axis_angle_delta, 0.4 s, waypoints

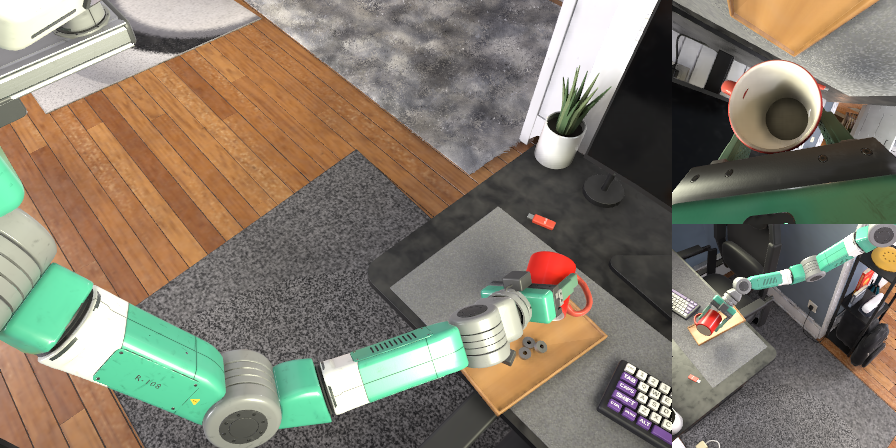R 670 -301 125, 92 7 -40, -31 77 -56, 76. Base. Camera 121 -469 947, 34 48 -81, 78 -62 -4

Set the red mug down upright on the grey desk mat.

position: -1.1 5.8 0.0; rotation: -0.80 0.42 0.43 32.1; gripper: 6.6
base: 0.0 0.1 0.0
